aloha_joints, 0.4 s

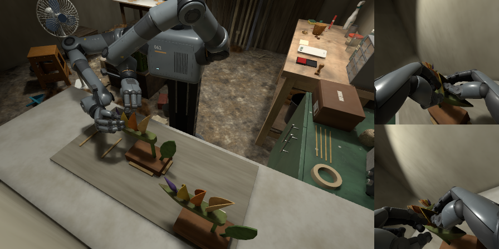R joints 45 77 -68 124 69 23 86, 532 -48 201, -11 99 1, 98 11 13, 0, tips 17 38 123, 24 54 125, 6 55 124, -14 43 56. L joints 139 16 -110 99 -96 95 -30, 487 -45 211, 55 16 -82, -55 -67 -50, 15, tips 17 -31 123, 25 -62 125, 6 -62 124, -13 -40 67. Torso joints 612. Base. Camera 935 305 691, -68 -18 -71, -29 96 4
[2.434, 0.287, -1.920, 1.727, -1.679, 1.655, -0.515, 0.15, 0.017, -0.031, 0.123, 0.025, -0.062, 0.125, 0.006, -0.062, 0.124, -0.013, -0.040, 0.067, 0.781, 1.347, -1.191, 2.167, 1.211, 0.405, 1.493, 0.00, 0.017, 0.038, 0.123, 0.024, 0.054, 0.125, 0.006, 0.055, 0.124, -0.014, 0.043, 0.056, 0.612, 0.000, 0.000, 0.000]

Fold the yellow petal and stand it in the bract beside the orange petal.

[2.434, 0.287, -1.920, 1.726, -1.679, 1.654, -0.516, 0.16, 0.017, -0.031, 0.123, 0.025, -0.063, 0.125, 0.006, -0.062, 0.124, -0.013, -0.040, 0.067, 0.781, 1.346, -1.190, 2.167, 1.213, 0.404, 1.491, 0.17, 0.017, 0.029, 0.124, 0.025, 0.062, 0.125, 0.006, 0.062, 0.124, -0.014, 0.042, 0.061, 0.612, 0.000, 0.000, 0.000]
